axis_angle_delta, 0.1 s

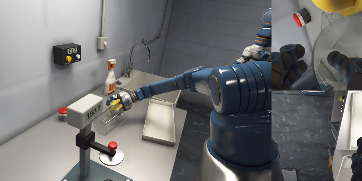R 444 63 428, 0 0 -100, 0 100 0, 115, tips 0 -72 116, 15 70 117, -15 70 117. L 320 643 104, -59 68 -44, -3 -56 -83, 32, tips 0 28 116, 15 -27 117, -15 -27 117. Camera -395 284 592, 86 29 -42, 38 -92 15

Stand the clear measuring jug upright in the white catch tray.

right position: 0.0 0.0 0.0
left position: 0.0 0.0 0.0; gripper: 2.3; thumb: 0.0 -0.4 0.0; index: 0.0 0.5 0.0; middle: 0.0 0.5 0.0
